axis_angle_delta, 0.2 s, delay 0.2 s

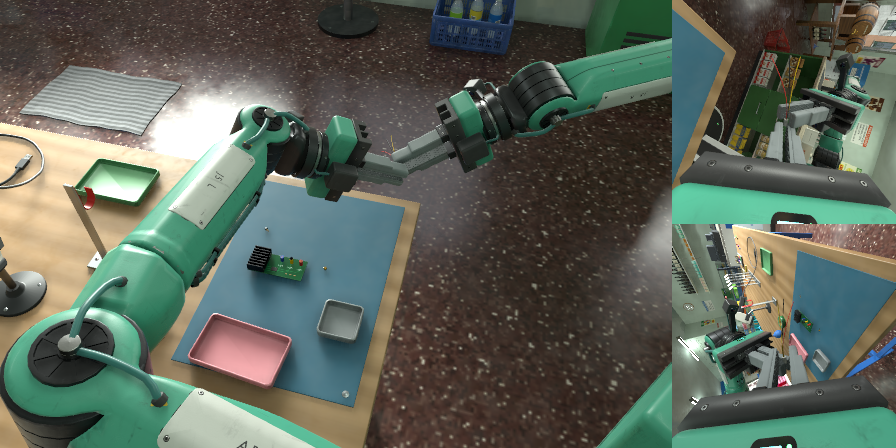R 562 -67 173, 42 80 -42, -19 -38 -91, 16. L 551 -42 174, -46 -78 -42, -20 -37 91, 5. Camera 167 387 722, 51 -42 -76, -64 -77 0

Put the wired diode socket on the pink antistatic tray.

right position: 0.0 0.1 0.0; rotation: -0.51 -0.86 -0.01 0.2; gripper: 0.0
left position: 0.0 0.0 0.0; gripper: 0.0
